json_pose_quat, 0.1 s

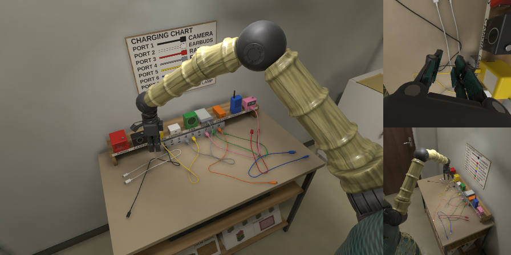R 817 -461 144, 3 2 -100, 27 -96 -1, 30. Base. Camera 477 211 852, 18 -74 -64, -98 -19 -5
{"arm": {"position": [0.817, -0.461, 0.144], "rotation": [0.007, -0.991, -0.135, -0.015], "gripper": 0.030}, "base": [0.000, 0.000, 0.000]}

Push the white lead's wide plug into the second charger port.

{"arm": {"position": [0.862, -0.416, 0.143], "rotation": [0.010, -0.967, -0.255, -0.023]}}
